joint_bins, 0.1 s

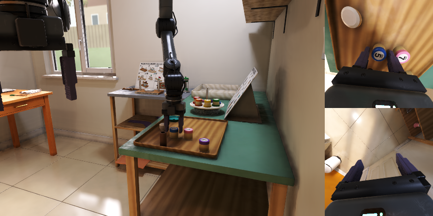R joints 6 2 21 93 -2 -99 -19, 442 -400 306, 0 0 -100, 0 100 0, 94. L joints -17 12 -33 73 0 -53 -22, 192 143 43, 0 0 -100, 84 54 0, 51. Torso joints 778. Base. Camera 834 -465 374, -74 62 -26, 65 76 -2

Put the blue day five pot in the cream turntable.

128 128 128 128 128 128 128 255 128 127 129 127 128 129 129 31 128 128 128 128
